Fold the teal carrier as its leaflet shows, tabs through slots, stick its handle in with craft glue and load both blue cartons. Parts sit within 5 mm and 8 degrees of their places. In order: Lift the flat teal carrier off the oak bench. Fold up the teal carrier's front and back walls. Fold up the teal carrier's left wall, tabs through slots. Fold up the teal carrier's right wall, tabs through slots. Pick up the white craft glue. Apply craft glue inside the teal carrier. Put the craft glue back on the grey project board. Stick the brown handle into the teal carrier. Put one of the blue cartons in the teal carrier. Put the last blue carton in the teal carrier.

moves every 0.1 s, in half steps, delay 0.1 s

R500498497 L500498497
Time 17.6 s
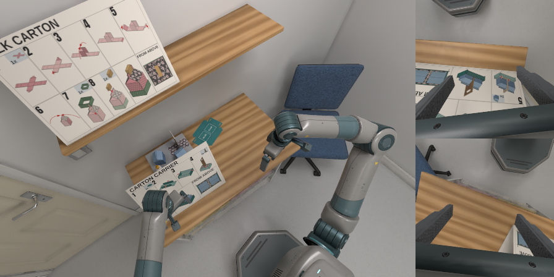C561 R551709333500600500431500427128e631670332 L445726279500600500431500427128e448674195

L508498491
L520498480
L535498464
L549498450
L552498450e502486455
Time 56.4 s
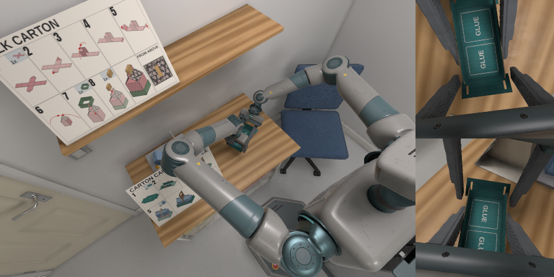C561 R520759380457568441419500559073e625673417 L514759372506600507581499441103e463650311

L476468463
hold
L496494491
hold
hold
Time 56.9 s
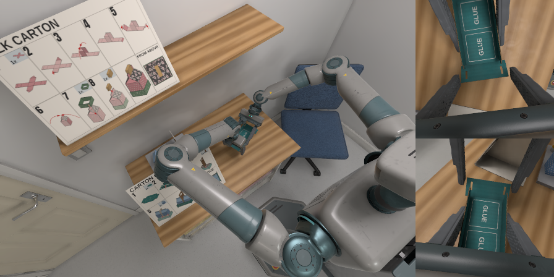C561 R520759380457568441419500559073e625673417 L511754367506600508581500441102e459646305

L501498498499500502488
hold
hold
hold
hold
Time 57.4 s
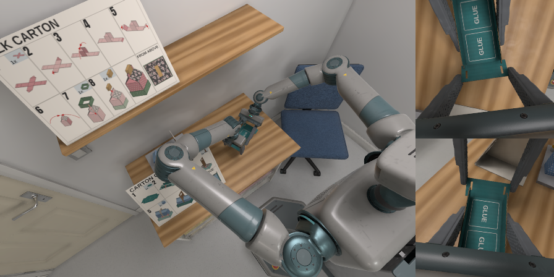C561 R520759380457568441419500559073e625673417 L511754367505600507581500441093e459646305

L503496502
L507494504
L511492509
L513490513503500499490
L514492516
L514494516
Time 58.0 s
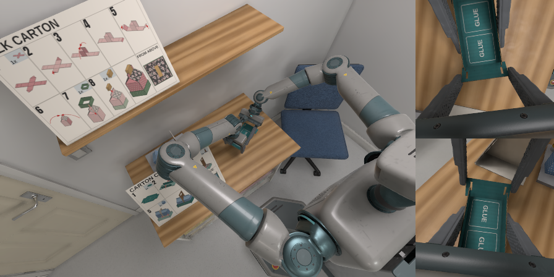C561 R521759381457569441419499559073e625673417 L512753369505600506581500442093e460646307

L515496517
L515498517e510502514
L513500513
L510500511
L509500508
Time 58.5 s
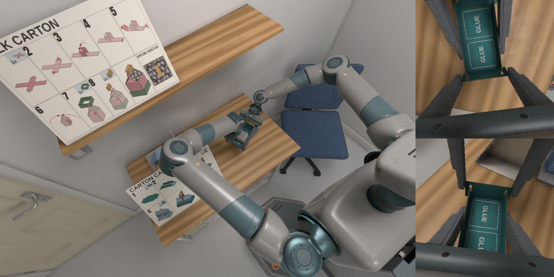C561 R521760381457569442419500559073e625672417 L514753372505600507581500441093e462645310

L507500507
L507502504
L505502503
hold
hold
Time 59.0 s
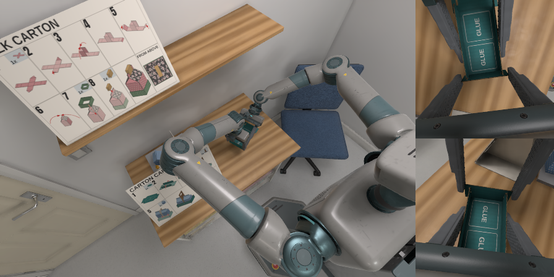C561 R521759381457569442419500559073e625672417 L515753373505600507581500441093e463646311

R497494493499500502490 L503500502
L505502503
L508504505
L507504507
L507504504
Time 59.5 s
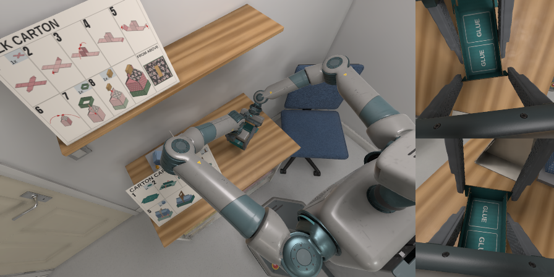C561 R521760381457569442419500559072e625672417 L515753373505600507581500441093e464646311

L505504503
hold
R497492493
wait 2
L504502500501500498510
L503502499501500498509
hold
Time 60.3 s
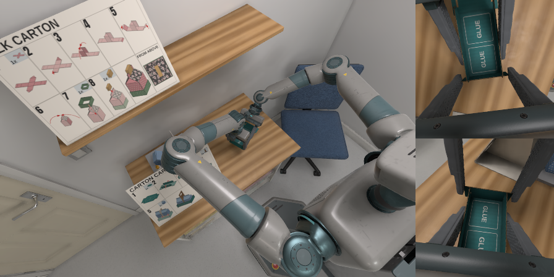C561 R521759381457569442419500559072e625672417 L516753374505600507581500441102e464646312

hold
L499502494
L496510491
L494518487
L493524489
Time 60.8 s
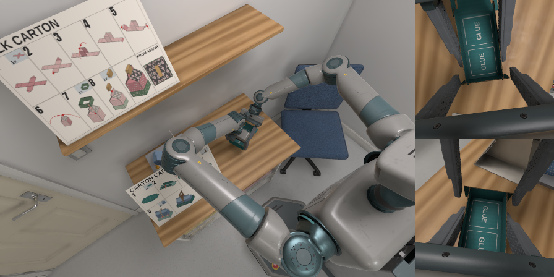C561 R520759380457568441419499559072e625673417 L516755374506600507581500441102e463647311

L495522492
hold
hold
L502500497
L502498497500500500481
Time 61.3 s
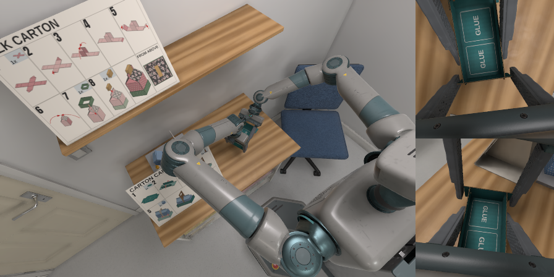C561 R520759380457568441419500559072e625673417 L514759373506600507581500441102e463650311

hold
hold
hold
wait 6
R501498498500500500532
hold
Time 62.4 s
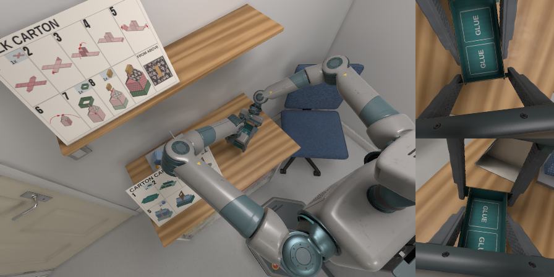C561 R520759380457568441419500559072e625673417 L515759373506600507581500441093e463650311

hold
L501498498
R509494508 L501498498503500499500
R524484529 L501498498507500497500
R540476556 L501498498510500495500
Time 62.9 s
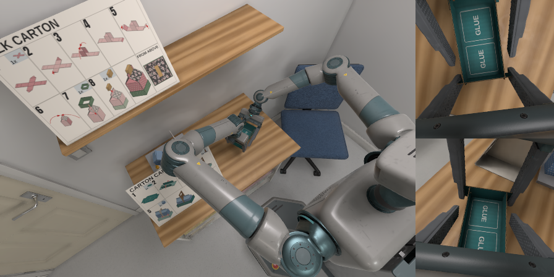C561 R521759381457568441419500559104e625673417 L515758373506600508581500441093e463650311

R556472576e545490507 L501498498511500493500
R568476591
R574486596 L501498498505500496500
R574498599 L501498498503500499500
R570510594 L501498498
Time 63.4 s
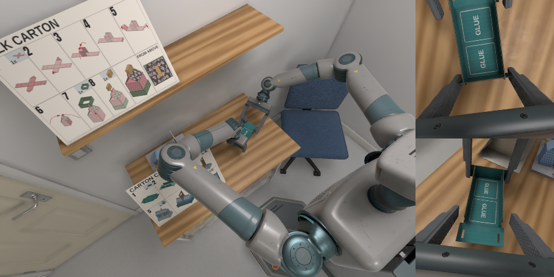C561 R534754399457568441419499559104e636671418 L515759372510599514581500441093e460650307

R556518576500500500460
R537530547500500500460e502524497
R518538521500500500460
R502540501501500498461
R492530486
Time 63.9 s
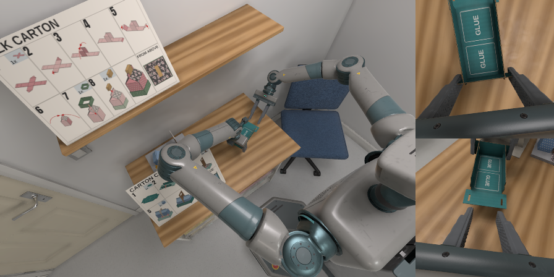C561 R543760412457568441419500559034e642675418 L515758373509599514581501441093e459650307

R484512476
R482490472
R486474477
R492466483
R491466487
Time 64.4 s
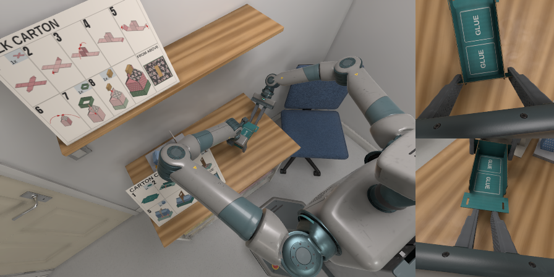C561 R541761408457569441419500559025e640676418 L515758372509599514581501441093e459650307

R491470485
R489474484
R488480481
R488484481
R490488479
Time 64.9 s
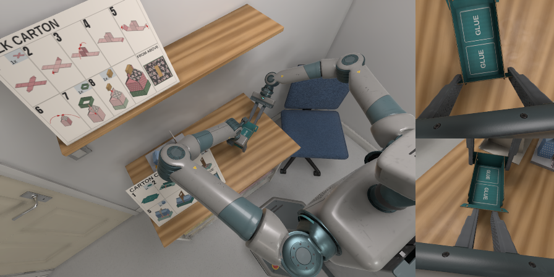C561 R538755406457569441419500559025e640673418 L515758373509599514581501441093e459650307

R490492482
R491496485
R491496487e486498500
R493496489e487498499 Le502500501
R494496487e488500500
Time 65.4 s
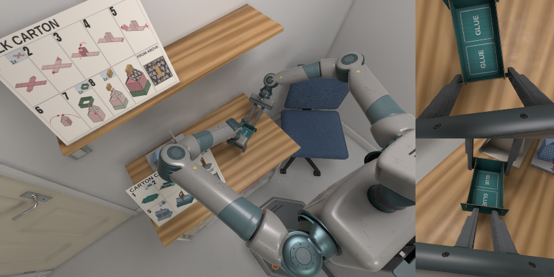C561 R536754403457569441419500559025e639672418 L515759373509599514581501441093e459651307

R494498487e487504499
R494500487
hold
R495500490
R500500496
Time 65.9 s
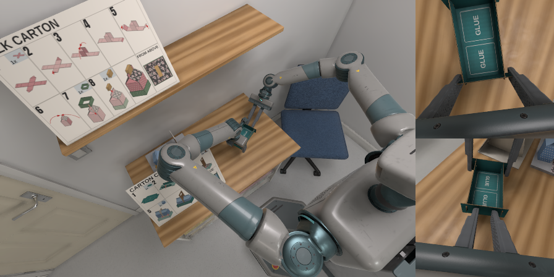C561 R536754402457569441419500559025e638671418 L514759372509599514581501441093e460650307

R507498504
R514494516
R522486526
R522484526
hold
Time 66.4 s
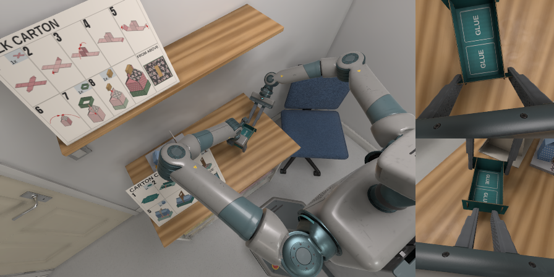C561 R538753405457568441419500559025e640671418 L515758373509599514581501441093e460650307

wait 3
R501498498
hold
L499500497
R501498498
hold
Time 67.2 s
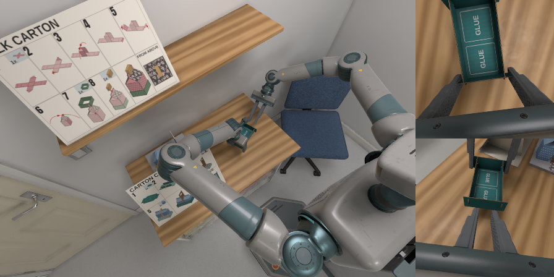C561 R539752406457568441419500559025e641670419 L515759373509599514581501441093e460650307

hold
R514490509 L488502516500498500500
R527482517 L476508537500496500500
R537478509 L461516565500494500500
R538484484 L453522582501492498500
R531496447e535490501 L448536590501492498500
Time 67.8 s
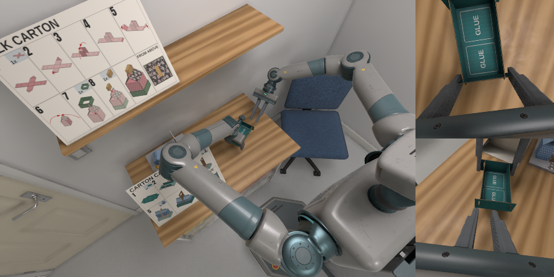C561 R543750409457568441419500559025e644669419 L511760378509599514582500443093e461652309

R523508422e526492500 L450546587503490499500e532556539
R514514421e517498499 L463552562e527552536
R508512439e510502499 L476548537503494502500
R505508463e503506499 L490544512
Re496506500 L498538503502498501500
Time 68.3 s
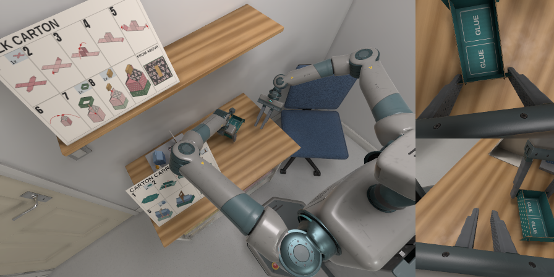C561 R547752396457569441419500559025e651667419 L502770395509598515585500448093e466663315

L498526499
L499518497500500500515
hold
L501502498
hold
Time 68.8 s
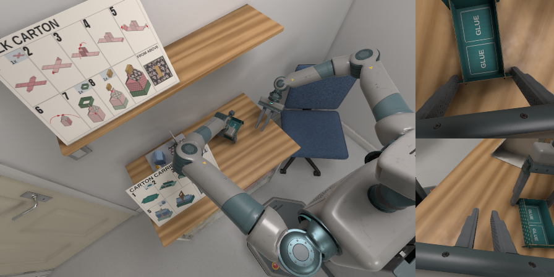C561 R548752394457568441419500559025e651667419 L501776395509598515585500448108e467667317

hold
hold
L501472498
L501442498
L499416497
L495410492
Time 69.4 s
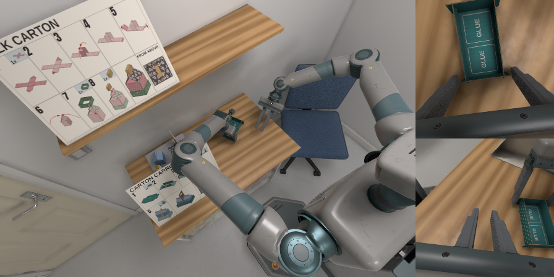C561 R548752394457568441419500559025e651667419 L502770396509598515585500448108e466664316

L469410485497502501500
L438412475491506499460
L403428462488510500460
L385444453490510501460
R499498497 L376460445492508502486
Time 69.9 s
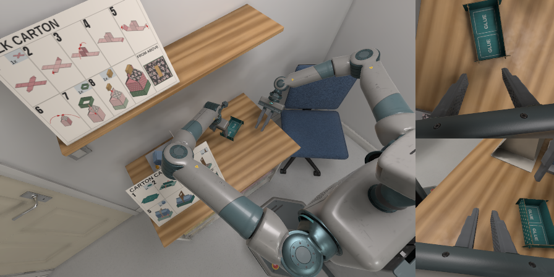C561 R548752394457568441419500559025e651667419 L490753391509599510583498445068e461654310

L374464441493508503500
L376470434493508503500e465488440
L379472430493508503500
L379474426495506504500
L382474425495506504500
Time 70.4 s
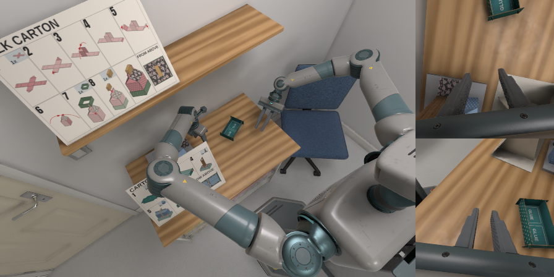C561 R548752394457568441419500559025e652668419 L463746378508600505580496440056e452651295

L382478421497506505500
L382480421498506503500
L382480421497506505500e478498441
L383482423497506505500e483498449
L382482425498506506500e485498453
